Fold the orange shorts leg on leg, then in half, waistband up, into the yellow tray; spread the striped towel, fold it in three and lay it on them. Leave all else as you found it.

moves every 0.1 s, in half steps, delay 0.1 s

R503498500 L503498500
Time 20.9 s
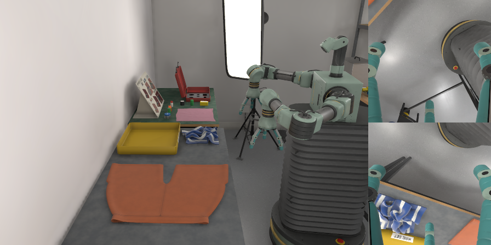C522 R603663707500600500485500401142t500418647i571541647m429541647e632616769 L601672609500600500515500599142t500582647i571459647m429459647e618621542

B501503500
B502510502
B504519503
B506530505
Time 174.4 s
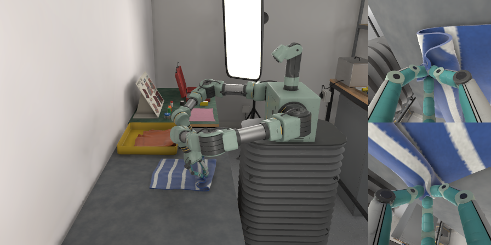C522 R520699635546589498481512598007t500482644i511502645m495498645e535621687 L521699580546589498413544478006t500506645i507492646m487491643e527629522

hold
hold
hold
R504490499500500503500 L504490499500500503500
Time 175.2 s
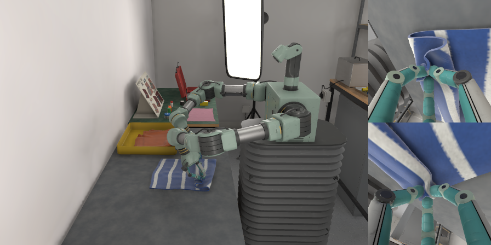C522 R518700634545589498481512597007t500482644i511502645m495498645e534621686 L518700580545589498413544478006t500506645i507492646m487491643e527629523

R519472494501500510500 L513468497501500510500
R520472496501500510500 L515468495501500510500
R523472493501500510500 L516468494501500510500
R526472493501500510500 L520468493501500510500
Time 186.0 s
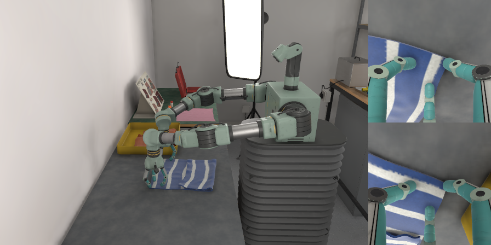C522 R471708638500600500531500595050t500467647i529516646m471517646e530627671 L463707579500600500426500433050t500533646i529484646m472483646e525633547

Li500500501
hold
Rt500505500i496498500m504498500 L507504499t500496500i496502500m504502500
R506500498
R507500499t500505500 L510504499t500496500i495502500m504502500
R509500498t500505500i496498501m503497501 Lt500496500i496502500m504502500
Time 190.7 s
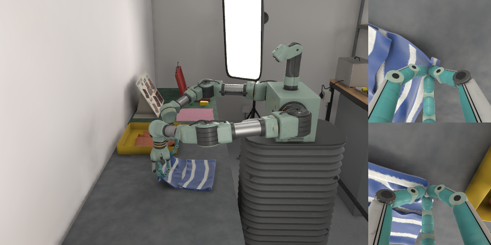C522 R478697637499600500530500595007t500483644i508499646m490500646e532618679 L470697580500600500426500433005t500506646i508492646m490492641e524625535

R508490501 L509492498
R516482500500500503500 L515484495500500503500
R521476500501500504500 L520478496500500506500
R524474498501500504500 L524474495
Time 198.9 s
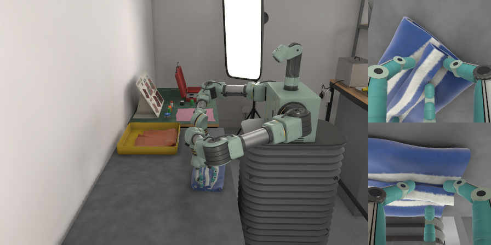C522 R531704628520598499553490584051t500465647i529517646m471517647e538624693 L524704577521598499447510416052t500533646i530483647m470483647e531633512

R538494499 L536494498
R536492498 L533492498
R531490499i500500501 L527490498m500500499
R521490500 L520490499501500502500
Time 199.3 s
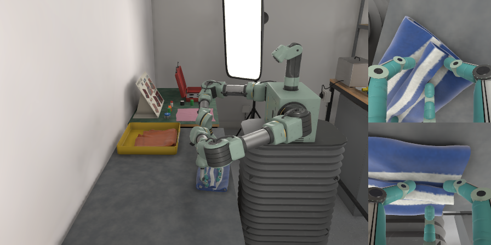C522 R537703628520598499553490584051t500466646i529517646m471517647e538624694 L530703577521598499447510416052t500535647i530483647m471483647e532634510

R513488500500500503500 L513488500501500504500
R507486499500500506500 L508484501
R504482499499500508500 L506482500501500507500
R503478500501500510500 L506478500499500508500
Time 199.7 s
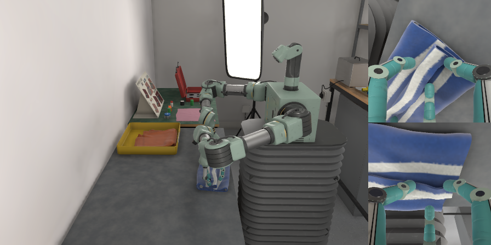C522 R540702628519598499553491584051t500466646i529517647m471517647e538623695 L532702577519598499447510416052t500534647i530483647m471483646e532633509

R503476500502500509500 L506476500501500510500
R502476499502500509500 L506476500499500508500
R503476497501500507500 L503476500501500507500
R502476499500500506500 L502476499501500507500
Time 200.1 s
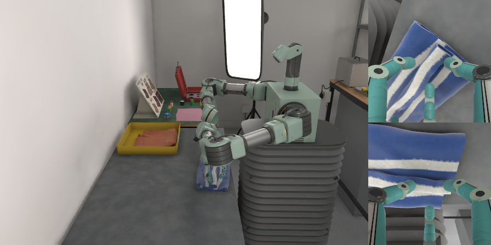C522 R540698628514599500554493584051t500466646i529517647m471517647e538620695 L533698577514599499446507416052t500534647i530483647m471483646e532631508

R503478500500500506500 L502478499
R501484502 L503484500
L503492500500500503500
hold
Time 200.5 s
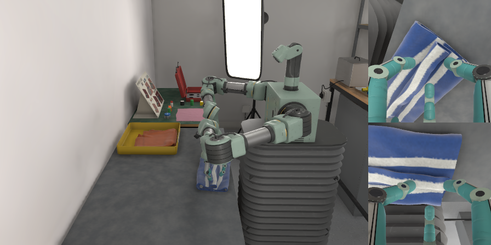C522 R540695628511599499554495584051t500466646i529517647m471517647e539618696 L533695577511599500446506416052t500534647i530483647m471483646e532629508

hold
hold
R500498500501506502500t500499500i501501500m499501500 L500498500500508500500i501499500m499499500
R497500503501514502500 L497498500500514500500
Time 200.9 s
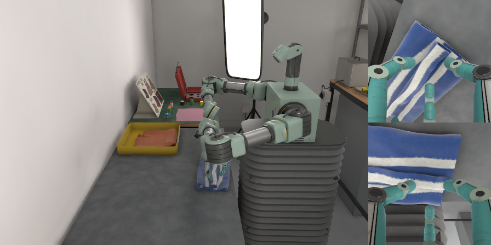C522 R540695628511599499554495584051t500466646i529517647m471517647e539618696 L533695577510600500446505416052t500534647i530483647m471483646e532628508

R493500504501522502500 L493500501501522502500
R491502505501528502500 L492500499501526502500m499500500
R488502505501532504500 L490502501503532503500
R488502505501534504500 L489502499503536503500
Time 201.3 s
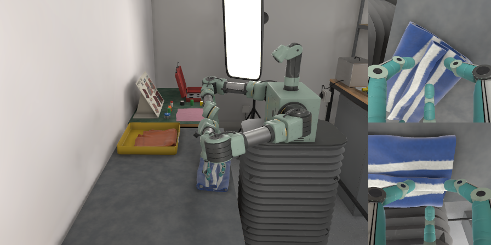C522 R539695628510600499563494578053t500465647i530517647m470518647e539619696 L532695577510600499437505422054t500534647i530482647m470482646e532627508

R485502505502538506500 L487504500501538504500
R485504505503540503500 L487502500501540504500
R484504506503542503500 L487502500501542504500
R485504507503544503500 L487502500503544503500
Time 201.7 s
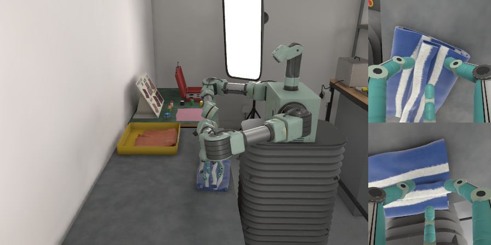C522 R536696629507600498578495562053t500465647i530518647m470518647e540621698 L529696577507600498422505438054t500534647i530482647m470483646e531626509

R484504506504544505500 L486504499504544505500
R484504506502544506500 L486504499504544505500
R484504506502544506500 L486504499504544505500
R485504507501544504500 L486502499503542503500
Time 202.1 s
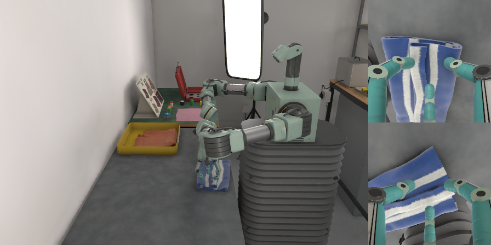C522 R533697630505600499592496540053t500465647i530518647m470518647e540623699 L527697577505600498408504460054t500534647i530482647m470483646e531624509

R485502507503540503500 L487502500501540504500
R485502505503538503500 L487502500501538504500e497484505
R487502503503534503500 L490502501501536504500
R490502504503532503500 L490502498503532503500
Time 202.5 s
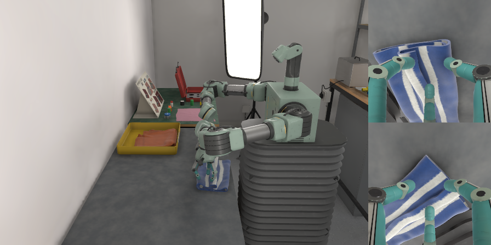C522 R530698632502600499599498516053t500465647i530518647m470518647e541625700 L524698577502600499401502484054t500534647i530482647m470483646e531622510

R490502504503528503500 L493502498501528502500
R493500504503524503500 L493502498501524502500
R494500502
hold
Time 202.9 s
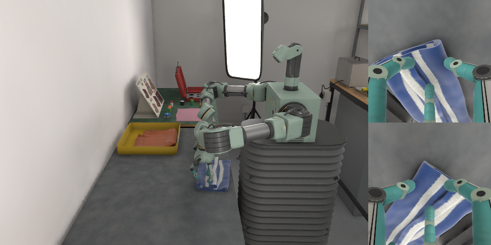C522 R528699632501600500600499499053t500465647i530518647m470518647e541627699 L522699577501600499400501501054t500534647i530482647m470483646e530620510

R500498500498502501500
hold
hold
hold
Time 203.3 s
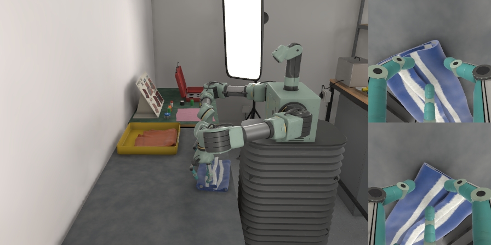C522 R527699632500600500600500495053t500465647i530518647m470518647e541627700 L522699577500600499400500504054t500534647i530482647m470483646e530620510

R504504499 L503504500
R506512498 L504512502
R509522498 L504522502
R509526495 L505526503501502502500
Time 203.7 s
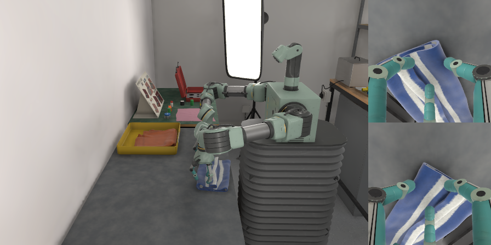C522 R528700632500600500600500495053t500465647i530518647m470518647e541628700 L522700577500600499400500504054t500534647i530482647m470483646e530621510

R509530495 L504530502
R509528495 L504530502
R510526496 L504528502
R507522496 L504522502t500501500
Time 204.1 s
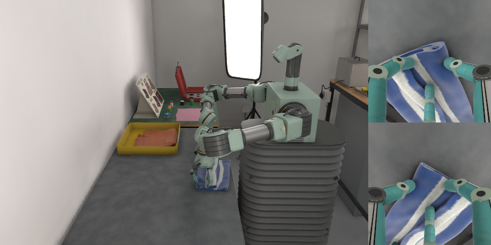C522 R529705631500600500600500496053t500466646i530517647m470517647e541631699 L522706577500600500400500505054t500534647i530482647m470483646e530624511

Rt500499500 L504514502
Rm498502500 Li499500500m499499501
R504510502502500499500i500501500
Ri500502500m497503501
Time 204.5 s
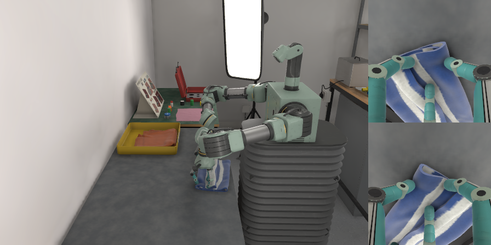C522 R529707631500600500600500496052t500465646i531516646m472516646e541633698 L523706577499600500400499505054t500535647i531483646m471484646e530626511

Rm496503501 Li498499501m498498502
Rm496504502
Rt500504501i496499501m502500502 Lt500495500i496501501m503501501
R503508500 Lm504502501
Rt500505500m503499501 L503512500t500495500
Rt500506499i495498500m504499500 Lt500495500i495501500m504502500
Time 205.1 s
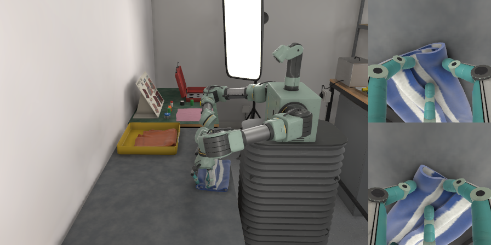C522 R529707631500600500600500496048t500468647i529516647m472515646e541633698 L523706578500600500400500505049t500531647i530484646m472484647e530626511

Rt500506499i495498500 Lt500495500i495501500m505502500
Rt500506500i495498500m504499501 Lt500495500m501500500
Rt500505500i496498500m499501501 Lt500495500i500499500
Rt500505500i496498500 Lt500495500i500499500
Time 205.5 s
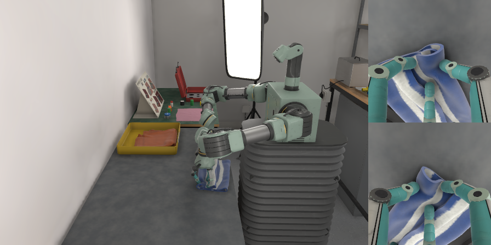C522 R529707631500600500600500496041t500473647i525514646m473515646e541633698 L523706578500600500400500505044t500526647i529484646m473485646e530626512

Rt500506499i496498500 Lt500494499
Rt500506499i496498500 Lt500494500i501499501m499500501
Rt500506499i496498500 Lt500494500
Rt500505500i496498500 Lt500494500
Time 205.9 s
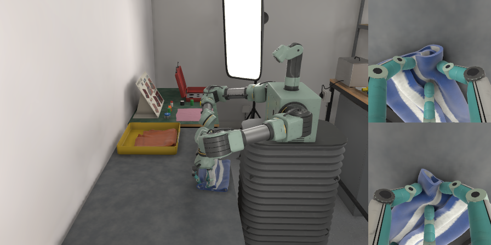C522 R529707631500600500600500496037t500478647i523513646m473515646e541633698 L522706578500600500400500505042t500521647i530483646m473484646e530626512

Rt500505500i496498500 Lt500494497i495503499m505504499
Rt500506500i501500500 Lt500485492i483510494m517511493
Rt500506499i501500500 Lt500478488i472516488m527517487
Lt500480488i474515487m527516485
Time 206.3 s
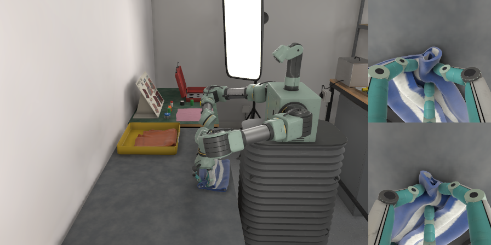C522 R529707631500600500600500496033t500482648i521513646m472515646e541633698 L523707578500600500400500505026t500513644i522487643m479488644e530626512

Rt500510495i489493496m511494497 Lt500483491m522513488
Rt500517491i478487489m522488491 Lt500483491i482512490
Rt500522486i472483482m530483484
Rt500518489i478486485m528485485 Lt500482490
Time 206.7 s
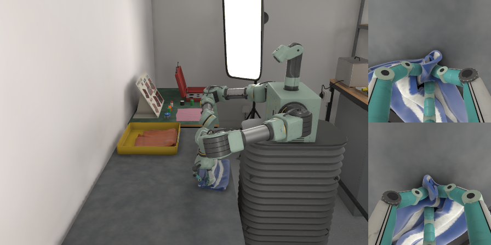C522 R529707630500600499600500496018t500490644i513509643m477512644e541633698 L523707578499600501400499506015t500510643i516489642m485491642e530626512

Rt500517490m523489488 Lm520512488
Ri481487487
Li482513489
R504504505 L502508496
Rt500517490 L503508497t500482489m520512487
hold
R504506505i480486487
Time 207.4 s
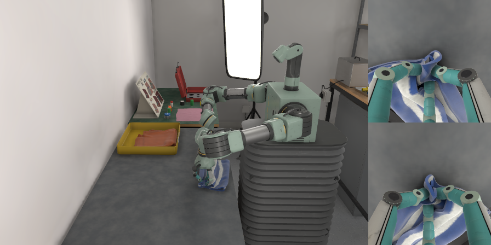C522 R529707630500600499600500496012t500491643i511509642m482508642e541633698 L522707578499600501400499506015t500510644i515489642m485491643e530626512

hold
Ri480486486 L503508497
R503506503t500518489
hold
Rm520491489
R504506502 L502508499
Lm519512488
hold
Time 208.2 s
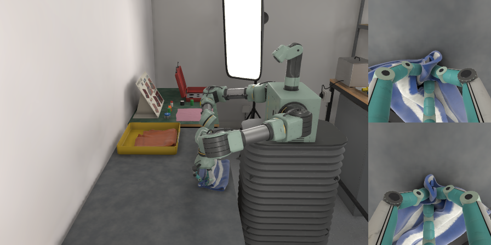C522 R529707630500600500600500496011t500492644i511509643m483508642e541633697 L522707579499600501400499505014t500510644i515489642m487491642e530626512

R504506502 Lt500482490
L502508499
R503506500 L503508500i481513489
Lt500482489m519512488
hold
R503504500 L503508500
hold
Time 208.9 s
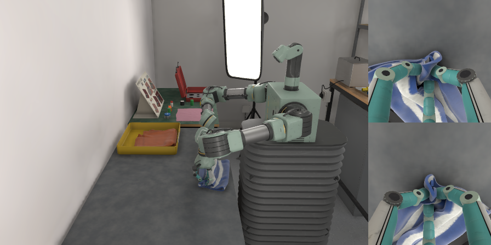C522 R529707630500600500600500496011t500492644i511509643m483508642e541633697 L522707579499600500400499505013t500509644i516488643m487491642e530626513

hold
R503506500
Lt500481489
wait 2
R503492500 L504496499i480514488
R503480500 L507484499m519513488
R503466500501502502500 L509470498
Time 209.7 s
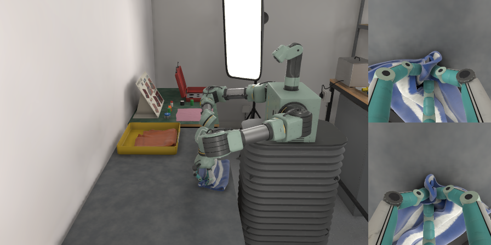C522 R529707629500600500600500496011t500492644i511509643m484508642e540633697 L522706579499600500400499505013t500509644i515489643m488491642e530626513

R503456503500502503500i479485485m520491489 L509458498500498503500t500481488
R503448503 L509448498t500480488i480513487m520512487
R501444502500500503500 L507444499
R498438501501500504500t500518489m519491489 L504440499500500503500
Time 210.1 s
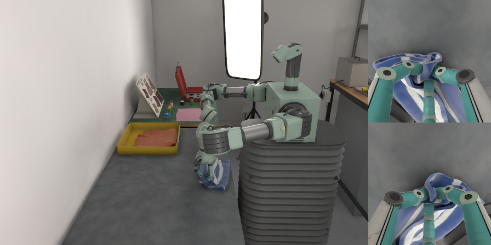C522 R530700630499600500600501495010t500492644i511509643m485507642e540629698 L524700579498600500400498505011t500508645i515490643m488492643e530622512

R497436503501500504500 L502438499500500503500i479513487m520513486
R494430502501500507500 L500430497501500507500
R493424501499500508500 L499424498499500508500
R489416502501500510500 L493418498499500511500
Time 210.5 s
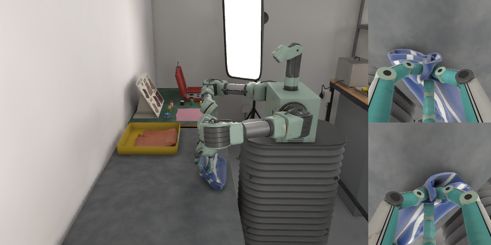C522 R528689630495600500600505495010t500492644i511509643m485507642e540622698 L524689579496600501400496505011t500508645i515490643m488492643e530615511

R481414503500500513500 L489414499500500513500t500480487
R476414502502500514500 L482414500500500513500
R471422504502500514500 L477420498500500513500
R466434503502500514500t500519489 L473434499499500514500
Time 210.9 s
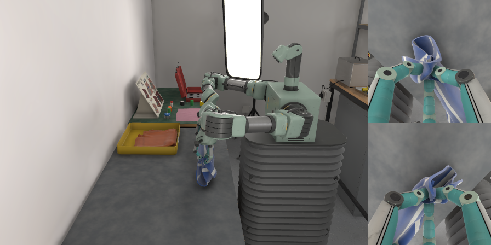C522 R525675630488599500599512495010t500492644i511509643m485507642e541612699 L521675579489599501401489505011t500508645i515491643m488492643e532606509

R463448503500500513500 L470450499499500514500
R456462504500500513500t500519488i479485485m520490488 L463462500499500514500
R450470503500500513500i478485485 L456470501502500514500
R443474504502500514500 L449474502502500514500
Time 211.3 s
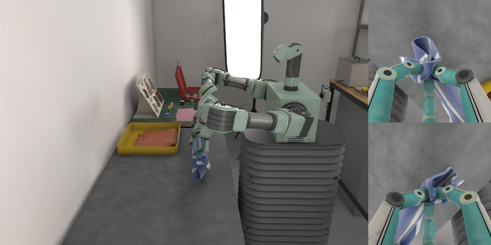C522 R518666630481598501598519495009t500492645i511509643m485507642e542605699 L515667579481598501402481505011t500508645i515491643m488492643e533599509

R437476504502500514500t500519488 L440476501500500513500
R431478506502500514500i478485484 L433478502500500513500e498488513
R429482506500500513500 L428482502500500513500e496490514
R423484506500500513500t500520487 L423484503500500513500
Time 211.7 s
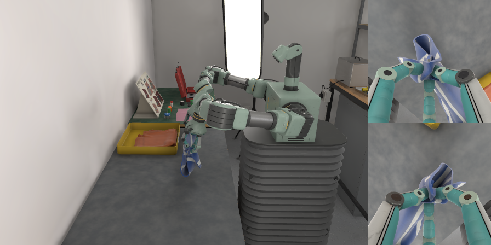C522 R507662631473596501596527495009t500492645i510509643m485507642e541603698 L504663580474596502404474505011t500508645i515491643m488492643e533597510

R420486506500500513500 L422486501500500513500
R420488506500500513500 L420488503500500513500
R420488506500500513500 L419490501500500513500
R420492506502500511500 L420492503500500513500
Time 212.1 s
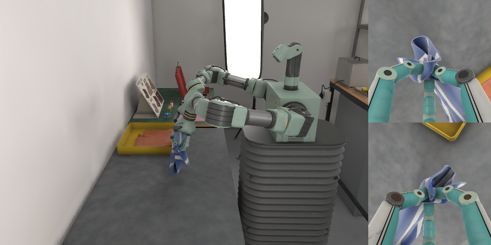C522 R493660632467594501594533496009t500492645i510508643m485507642e540602696 L491660580467594502406467504011t500509645i515491643m488492643e533596512

R423494506502500511500 L420494503499500511500
R426496506501502510500 L425498502499500511500
R431496506501502510500 L428498502
R436498505499500508500m520490488 L435498501499500508500t500479487
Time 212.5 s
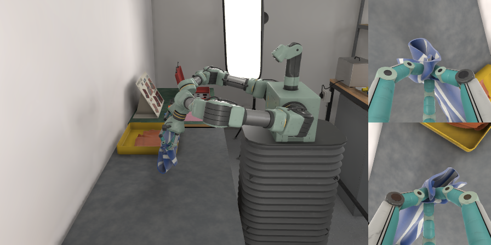C522 R479659632462592502592538495009t500492645i510508643m485507642e538603692 L477659581462592502408462504011t500509645i515491643m488493643e531597516

R443498504501500507500 L443498502499500508500
R461500504 L462500499
R481498503501500504500 L480500499i479512487
hold
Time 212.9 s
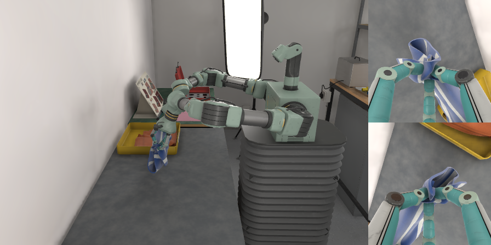C522 R470659633459591502591541495009t500492645i510508643m485507643e537604689 L468659581459591502409459504011t500508645i515491643m488492643e529598520

Ri478485484
hold
hold
hold
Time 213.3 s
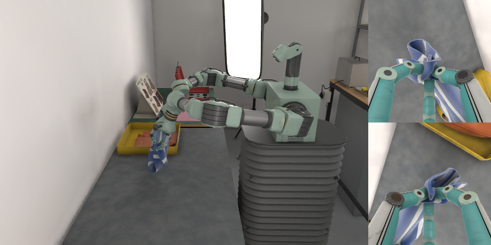C522 R470659633458591502591542496009t500492645i510508643m485507643e537604689 L468659581458591502409458504011t500508645i515491643m488492643e529598520

hold
hold
hold
hold
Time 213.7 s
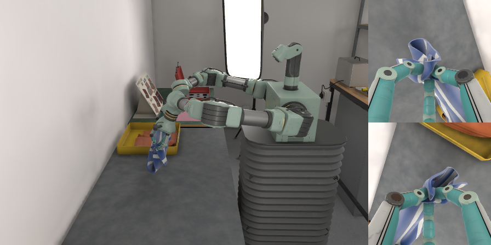C522 R470659633458591502591542496009t500492645i510508643m485507643e537604689 L468659581458591502409458504011t500508645i515491643m488492643e529599520

hold
hold
hold
hold
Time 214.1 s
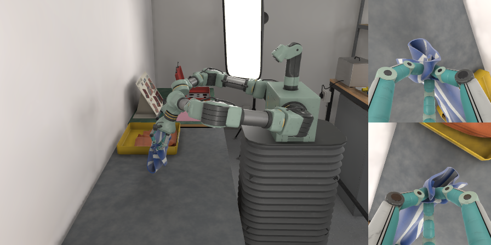C522 R470659633458591502591542496009t500492645i510508643m485507643e537604689 L468659581458591502409458504011t500508645i515491643m488492643e529599520

Rm521490488
B500496500
B500488500
Rm521490487 B500478500
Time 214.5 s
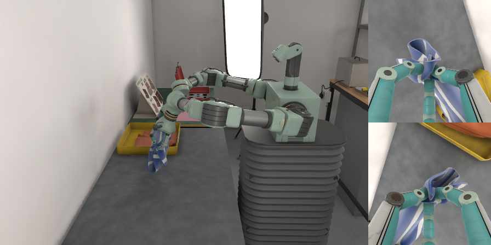C522 R470659633458591502591542496009t500492645i510508643m485507643e537604689 L468659582458591502409458504011t500508645i515491643m488492643e529599521

B500467500
B500457500
B500449500
B500443500
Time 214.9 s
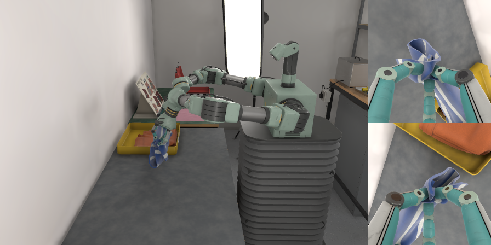C522 R471659648458591502591542496009t500492645i510508643m485507643e537604702 L468659597458591502409458504011t500508645i515491643m488492643e530598534

B500437501
B500433501
B500430500
B500428500
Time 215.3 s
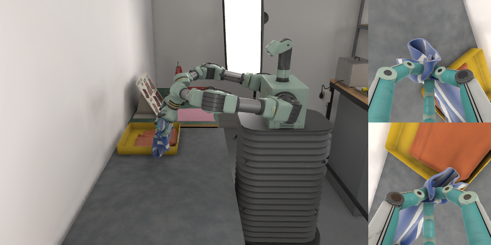C522 R472659674458591502591542496009t500492645i510508643m485507643e538604727 L470659623458591502409458504011t500508645i515491643m488492643e531599559

B500429500
B500431500
L502500496 B500435500
B500440501
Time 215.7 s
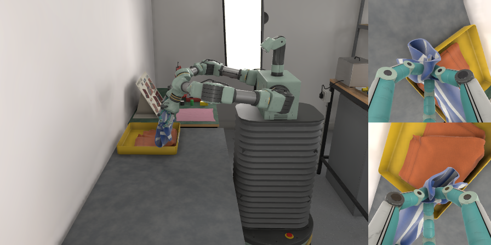C522 R473659704458591502591542496009t500492645i510508643m485507643e540604756 L471659653458591502409458504011t500508645i515491643m488492643e532599588

B500447500
B500454500
B500463500
B500473500
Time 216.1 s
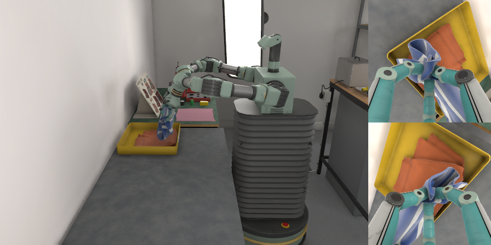C522 R474659726458591501591542496009t500492645i510508643m485507643e540604779 L472659674458591502409458504011t500508645i515491643m488492643e533599611

B500483500
hold
hold
hold
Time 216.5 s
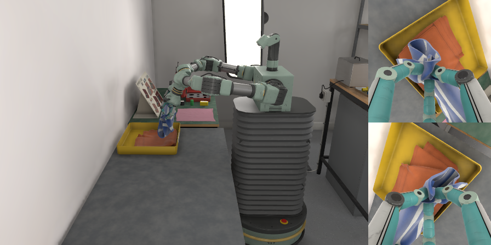C522 R474659731458591501591542496009t500492645i510508643m485507643e541604787 L472659680458591502409458504011t500508645i515491643m488492643e534599618

hold
hold
hold
hold
